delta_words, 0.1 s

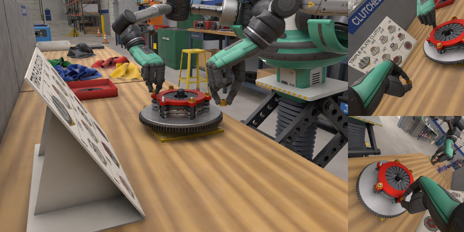R -63 221 903, 0 100 1, 76 0 -65, 1, tips 14 35 124, 16 58 125, 7 44 68, -9 40 59, -21 39 54. L 108 180 637, -1 100 1, 99 1 -16, 1, tips 17 -36 124, 17 -59 126, 7 -45 62, -11 -43 56, -22 -42 50. Base. Camera 342, 0 32 95, 100 1 0

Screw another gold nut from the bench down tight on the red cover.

R up 2 away 1 cw 24 close 1t503512496i502487495m500500498r500501498l500501499 L right 5 near 2 ccw 9 close 1t502486495i502514495m500500500r500500500l500500500 B500500500
